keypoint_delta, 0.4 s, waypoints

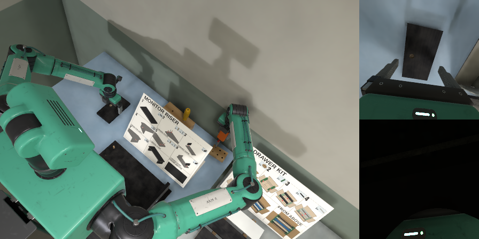R 385 1178 602, 1 100 1, 75 0 -66, 42. L -188 1322 804, 1 100 0, 81 -1 -59, 110. Base. Camera 1378, 12 86 49, 99 -14 0

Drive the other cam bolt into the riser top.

R499504499508500494493500507 L500500500 B500500500
